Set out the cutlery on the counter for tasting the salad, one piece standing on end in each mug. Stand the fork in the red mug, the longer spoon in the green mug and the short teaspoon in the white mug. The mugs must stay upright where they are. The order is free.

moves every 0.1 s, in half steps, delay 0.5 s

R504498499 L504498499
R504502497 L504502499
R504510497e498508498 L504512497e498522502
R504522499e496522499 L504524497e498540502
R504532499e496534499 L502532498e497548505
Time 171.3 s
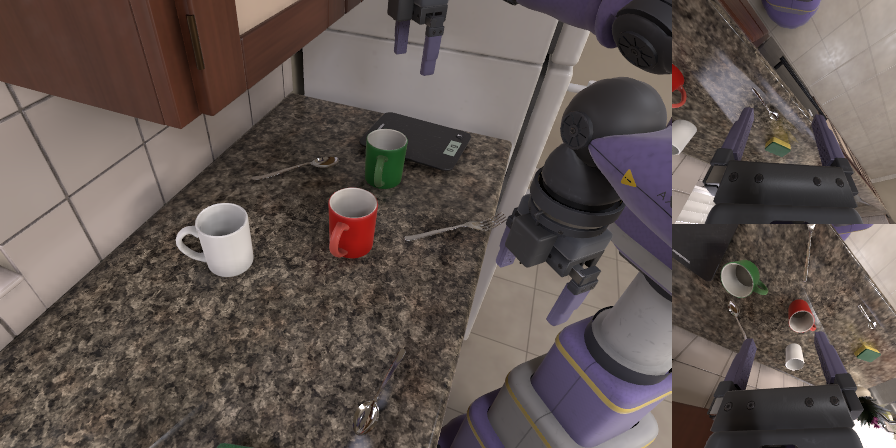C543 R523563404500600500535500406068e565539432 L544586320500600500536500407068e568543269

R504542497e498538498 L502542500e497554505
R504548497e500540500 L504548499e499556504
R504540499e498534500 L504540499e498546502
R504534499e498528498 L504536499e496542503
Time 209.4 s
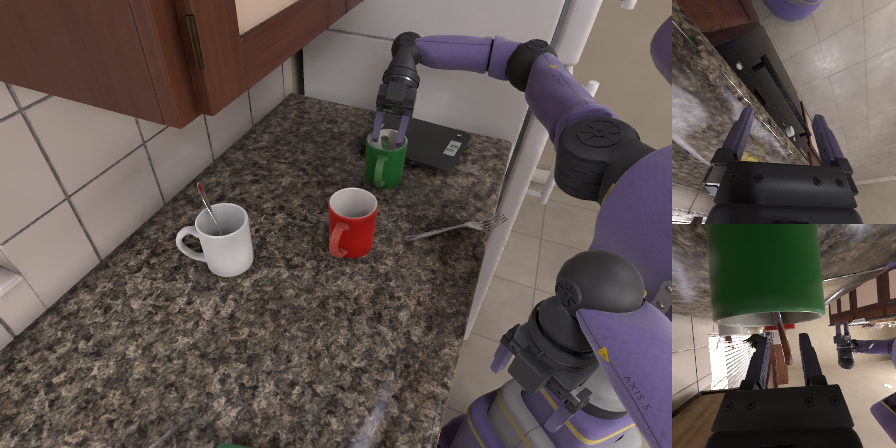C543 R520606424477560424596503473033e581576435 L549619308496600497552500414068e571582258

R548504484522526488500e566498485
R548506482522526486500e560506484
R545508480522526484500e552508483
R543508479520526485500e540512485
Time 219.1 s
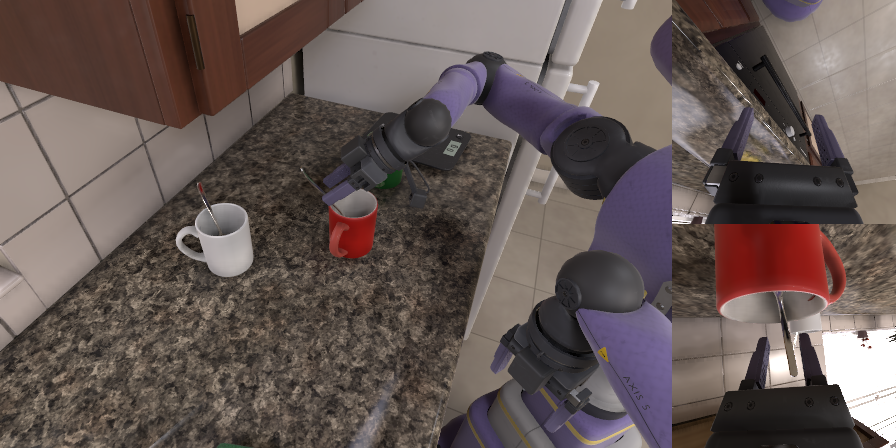C543 R492606385426567501498500400034e562578430 L549619308496600497552500414068e571582258

R541462503501494496500
R525472492500492502500
R513486492500494502500
R505496495500498502500
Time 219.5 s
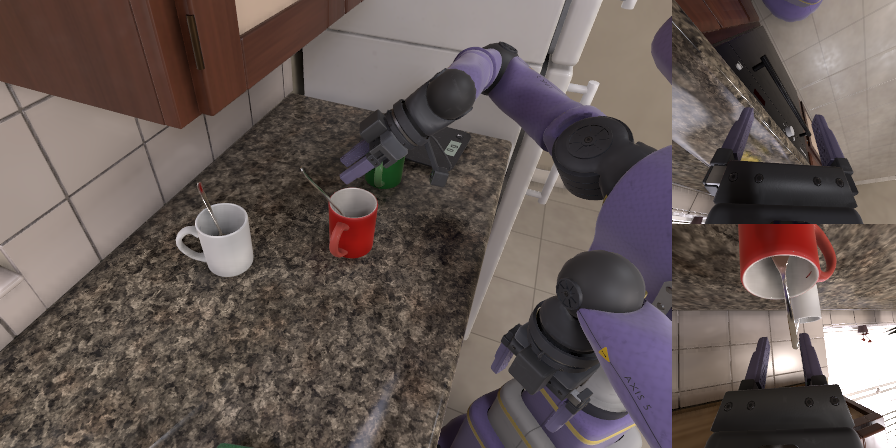C543 R500594387428570503495499400041e565575431 L549619308496600497552500414068e571582258

hold
R504498499
hold
hold
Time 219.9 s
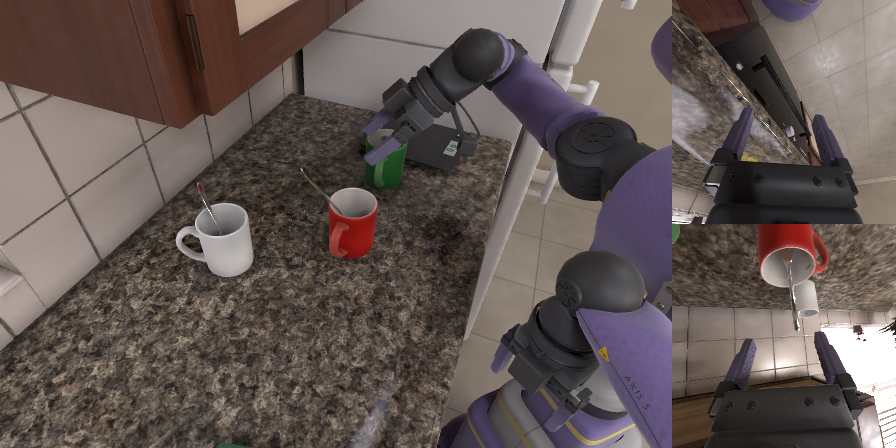C543 R508586388430572500499500400068e567574432 L549619308496600497552500414068e571582258

R504498501
hold
hold
hold
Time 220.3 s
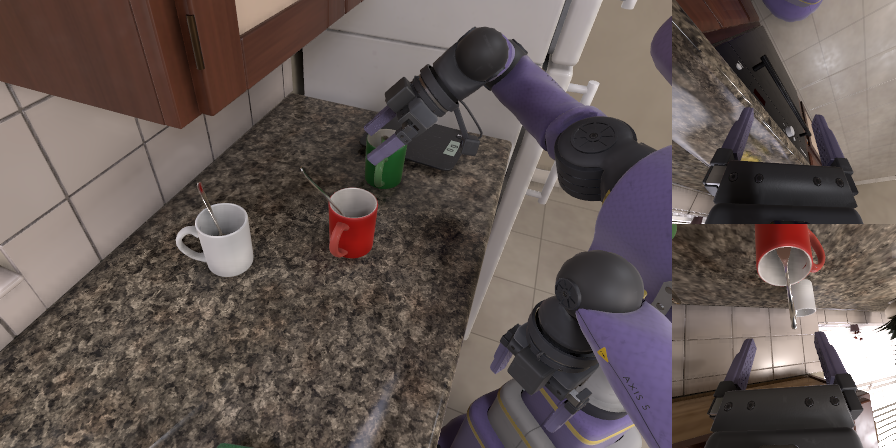C543 R508586388430571500499500400068e567574432 L549619308496600497552500414068e571582258

hold
hold
hold
hold
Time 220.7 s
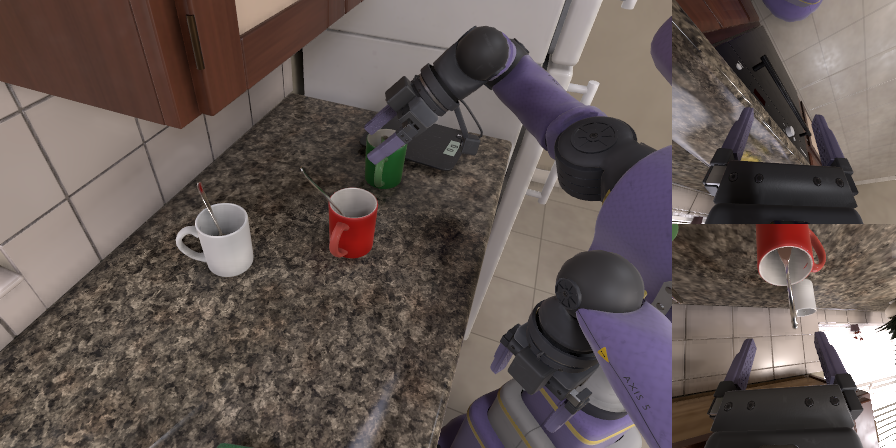C543 R508586388430571500499500400068e568574432 L549619308496600497552500414068e571582258

hold
hold
hold
hold
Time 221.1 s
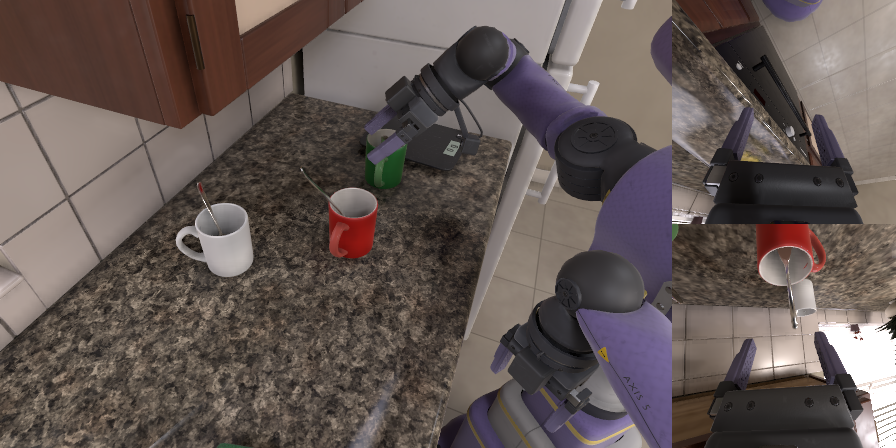C543 R508586388430571500499500400068e568574432 L549619308496600497552500414068e571582258

hold
hold
hold
hold
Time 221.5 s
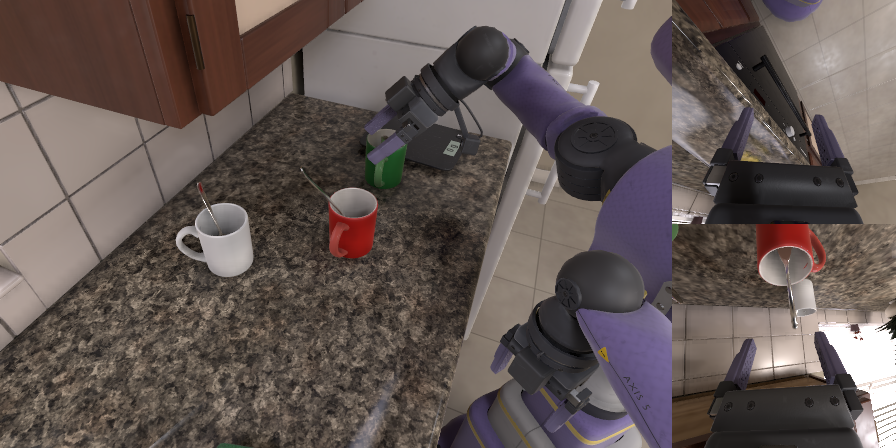C543 R508586388430571500499500400068e568574432 L549619308496600497552500414068e571582258

done
